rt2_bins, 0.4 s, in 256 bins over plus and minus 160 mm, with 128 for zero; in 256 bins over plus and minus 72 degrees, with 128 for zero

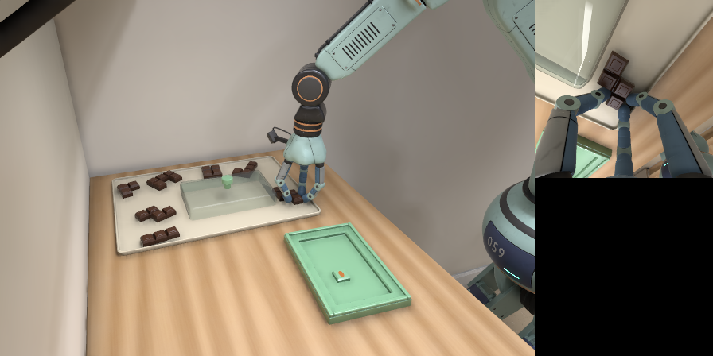R 470 -179 19, 4 1 -100, -99 -15 -4, 21, tips 0 -30 148, 11 7 146, -10 6 147. Base. Camera 727 559 484, -21 -85 -48, -97 23 2

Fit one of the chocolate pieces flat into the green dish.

0 128 128 128 128 128 128 248 128 136 127 126 126 128 128 126 127 128 128 128
